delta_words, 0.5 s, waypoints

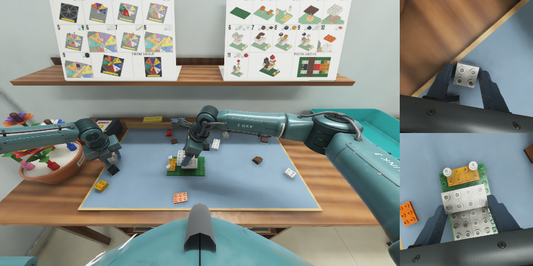R -60 428 338, -41 91 2, 1 -1 100, 62. L -390 479 367, -16 96 22, 80 0 60, 42. Base. Head 0 42. Camera 510, 0 67 74, 100 0 0

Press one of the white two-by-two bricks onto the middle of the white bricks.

R up 1 tipaway 0 open 12 L right 1 near 1 close 42 E501500
